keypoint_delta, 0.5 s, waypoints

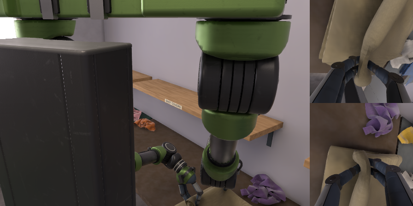R 318 742 943, 45 89 -11, 68 -42 -60, 4, tips 0 -5 142, 12 16 146, -12 16 146. L 165 741 838, 27 91 -32, 74 -41 -54, 2, tips 0 18 144, 12 -1 146, -12 -1 146. Base. Camera 1607, 0 33 94, 100 0 0

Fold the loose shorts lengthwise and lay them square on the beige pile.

R491510516503498491497501497t500515492i500483493m500484493 L491511515497499497504496491t500478490i500517492m500517491 B500500500
